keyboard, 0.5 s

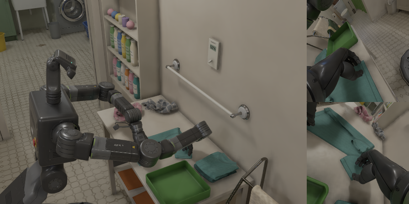R 148 1073 1316, 0 100 0, -44 0 90, 32, tips 15 24 124, 21 70 125, 4 70 125, -12 71 121, -28 73 109. L -93 1073 1269, 0 100 0, -44 0 90, 22, tips 15 -28 124, 21 -65 125, 4 -65 125, -12 -66 122, -28 -68 109. Base. Camera 1841, -1 50 86, 100 2 0

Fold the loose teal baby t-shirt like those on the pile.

R> f12 L> f12
